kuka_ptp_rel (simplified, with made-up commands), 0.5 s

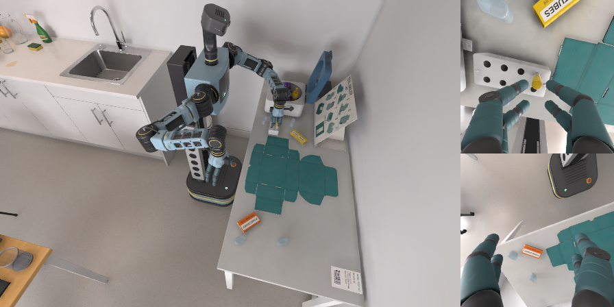R joints 99 128 -80 133 -83 106 115, 218 -472 271, 0 0 -100, 34 94 0, 112, tips 19 -66 131, 19 66 131, -19 66 131, -19 -66 131. L joints 55 30 -70 105 -119 98 -9, 420 78 92, 0 0 -100, 23 -97 0, 25, tips 19 20 131, 19 -21 132, -19 -20 131, -19 20 131. Torso joints 715. Base. Camera 403 -987 1094, -16 59 -79, 97 25 -1

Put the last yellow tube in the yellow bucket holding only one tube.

L: PTP_REL {A1 -0.03, A2 -0.03, A3 -0.14, A4 -0.29, A5 -0.09, A6 -0.26, A7 -0.15}
L: GRIP(18.3)
L: SET_thumb({thumb_x 0.0, thumb_y -4.9, thumb_z 0.0})
L: SET_index({index_x 0.0, index_y 5.7, index_z 0.1})
L: SET_middle({middle_x 0.0, middle_y 4.2, middle_z 0.0})
L: SET_ring({ring_x 0.0, ring_y -3.2, ring_z -0.1})
